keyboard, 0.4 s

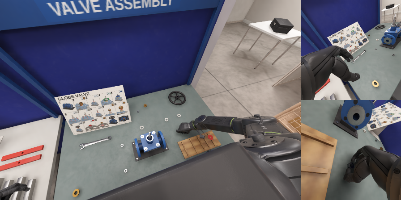R 236 806 302, 1 100 0, -99 1 12, 14, tips 14 21 91, 14 58 91, 5 37 62, -8 34 55, -18 33 50. L -475 544 -47, 38 92 12, -3 14 -99, 47, tips 13 -10 104, 20 -69 105, 5 -69 105, -8 -34 55, -18 -33 50. Base. Head -18 53. Camera 804, 0 80 60, 100 0 0

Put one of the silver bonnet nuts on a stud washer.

R> x6 thumb 0 5 0 index 0 -3 1 L> x1
